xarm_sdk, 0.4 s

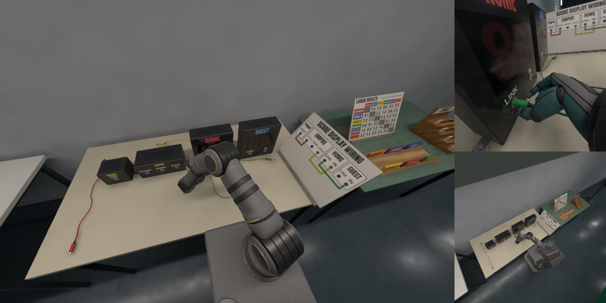R 539 127 50, 81 -2 -59, -1 -100 1, 14, tips 13 21 104, 13 58 106, 5 37 61. Base. Head -14 49. Camera 15 141 758, 64 -16 -76, -24 -97 0
arm.set_servo_cartesian([539.4, 127.0, 49.5, 179.4, -54.2, -0.4])
arm.set_gripper_position(150)
arm.move_thumb(12.6, 20.5, 104.1)
arm.move_index(12.9, 58.2, 105.8)
arm.move_middle(5.2, 36.5, 61.3)
base.move(0.0, 0.0, 0.0)
head.move(-14.0, 49.1)

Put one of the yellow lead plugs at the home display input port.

arm.set_servo_cartesian([528.7, 127.5, 49.8, 179.4, -54.2, -0.4])
arm.set_gripper_position(143)
arm.move_thumb(12.4, 20.6, 104.3)
arm.move_index(12.8, 57.7, 105.8)
arm.move_middle(5.1, 36.1, 62.1)
base.move(0.2, 0.1, 0.0)
head.move(-13.9, 49.1)
